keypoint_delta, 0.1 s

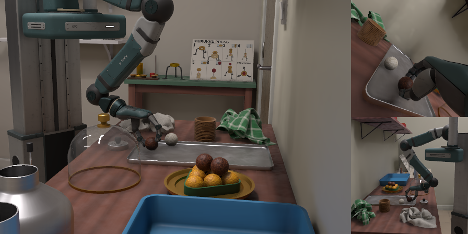R -75 381 1360, 39 91 -16, 84 -42 -34, 38, tips 15 19 124, 21 71 126, 4 73 126. Camera 419, 0 22 98, 100 -1 0

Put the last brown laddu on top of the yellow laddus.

R500490500514493494487507504t500505499i500497499m500497499
